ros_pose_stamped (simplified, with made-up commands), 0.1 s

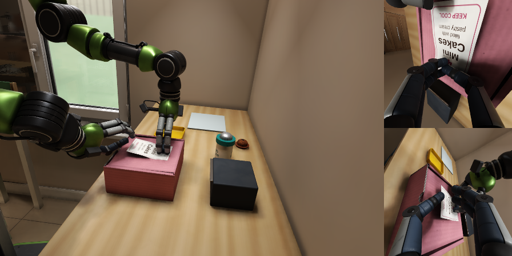R 438 -53 122, 69 67 -26, 45 -11 89, 13, tips 0 -15 145, 12 15 147, -12 14 147. L 543 -70 92, -13 -60 -79, 18 77 -61, 0, tips 0 -3 141, 12 -9 147, -12 -9 146. Base. Camera 511 -622 418, 17 89 -42, 98 -15 8
right_pose: {position: {x: 0.4382, y: -0.0533, z: 0.1221}, orientation: {x: 0.450, y: 0.655, z: 0.595, w: 0.121}}
right_gripper: {position: 0.0126}
right_thumb: {thumb_x: 0.0000, thumb_y: -0.0154, thumb_z: 0.1454}
right_index: {index_x: 0.0115, index_y: 0.0147, index_z: 0.1469}
right_middle: {middle_x: -0.0115, middle_y: 0.0140, middle_z: 0.1469}
left_pose: {position: {x: 0.5431, y: -0.0697, z: 0.0918}, orientation: {x: -0.105, y: -0.941, z: 0.321, w: 0.031}}
left_gripper: {position: 0.0000}
left_thumb: {thumb_x: 0.0000, thumb_y: -0.0032, thumb_z: 0.1414}
left_index: {index_x: 0.0115, index_y: -0.0086, index_z: 0.1466}
left_middle: {middle_x: -0.0115, middle_y: -0.0092, middle_z: 0.1465}
base: {forward: 0.0000, left: 0.0000, turn_left: 0.000}

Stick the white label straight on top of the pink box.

right_pose: {position: {x: 0.4033, y: -0.0443, z: 0.1196}, orientation: {x: 0.436, y: 0.654, z: 0.601, w: 0.144}}
right_gripper: {position: 0.0124}
right_thumb: {thumb_x: 0.0000, thumb_y: -0.0148, thumb_z: 0.1457}
right_index: {index_x: 0.0115, index_y: 0.0145, index_z: 0.1469}
right_middle: {middle_x: -0.0115, middle_y: 0.0139, middle_z: 0.1470}
left_pose: {position: {x: 0.5405, y: -0.0696, z: 0.0835}, orientation: {x: -0.103, y: -0.943, z: 0.316, w: 0.034}}
left_gripper: {position: 0.0002}
left_thumb: {thumb_x: 0.0000, thumb_y: -0.0012, thumb_z: 0.1427}
left_index: {index_x: 0.0115, index_y: -0.0022, index_z: 0.1447}
left_middle: {middle_x: -0.0115, middle_y: -0.0028, middle_z: 0.1445}
base: {forward: 0.0002, left: 0.0001, turn_left: 0.000}
